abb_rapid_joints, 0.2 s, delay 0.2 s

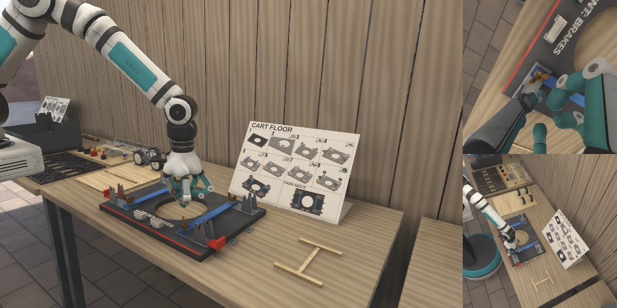R joints 58 37 98 0 47 -38, 355 -472 115, 0 1 -100, 94 -34 -1, 20, tips 0 0 146, 25 -8 109, 16 21 110, -16 22 110, -25 -8 109. Torso joints 693. Base. Camera -150 -1007 464, 77 57 -28, 60 -80 1
MoveAbsJ [58.1,36.6,97.5,0.4,46.5,-38.2], vmax, fine, tool0;
g_MoveTo 19.5;
Set_thumb [0.0,0.0,146.2];
Set_index [24.7,-7.9,108.9];
Set_middle [15.8,21.4,110.3];
Set_ring [-15.6,21.6,110.4];
Set_little [-25.0,-8.1,109.2];
Set_torso [692.6];
Set_base [0.0,0.0,0.0];

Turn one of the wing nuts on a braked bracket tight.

MoveAbsJ [58.2,37.5,96.0,0.2,46.8,-68.0], vmax, fine, tool0;
g_MoveTo 20.0;
Set_thumb [0.0,-0.5,146.4];
Set_index [26.1,-8.8,107.8];
Set_middle [16.0,22.0,108.5];
Set_ring [-15.8,22.1,108.3];
Set_little [-25.3,-8.3,109.1];
Set_base [0.0,0.1,0.0];
